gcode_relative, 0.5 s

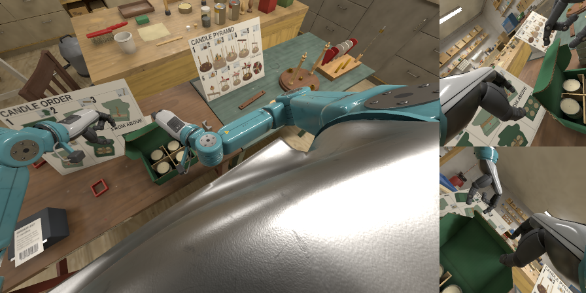R 432 -46 237, 67 12 -73, 70 24 68, 28, tips 15 17 125, 15 77 126, 7 44 74. L 503 114 235, 16 -13 -98, -75 63 -21, 28, tips 15 -17 124, 15 -77 126, 6 -44 75. Base. Camera 79 -36 650, 38 -26 -89, -56 -83 0

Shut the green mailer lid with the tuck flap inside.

T1 G91 G1 X19.5 Y-29.0 Z7.6 A-4.0 B15.7 C11.0 S28.2
